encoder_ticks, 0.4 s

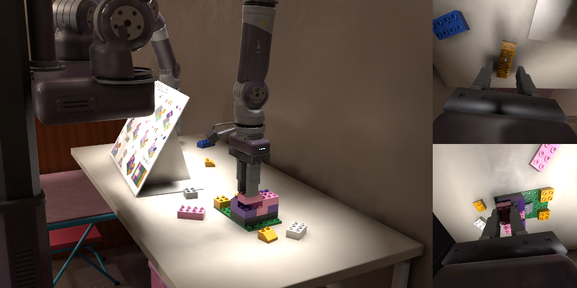R joints 11 35 44 106 -1 -4 -11, 327 -237 93, 0 0 -100, -3 100 0, 25. L joints 37 69 18 61 0 32 41, 449 483 59, 1 1 -100, -98 20 -1, 51. Torso joints 838. Base. Camera -232 -1086 481, 47 84 -27, 88 -48 2
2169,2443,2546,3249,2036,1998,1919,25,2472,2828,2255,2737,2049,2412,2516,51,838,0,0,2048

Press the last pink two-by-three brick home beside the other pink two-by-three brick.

2166,2470,2553,3226,2038,1985,1919,0,2471,2876,2250,2703,2049,2405,2498,51,838,0,0,2048
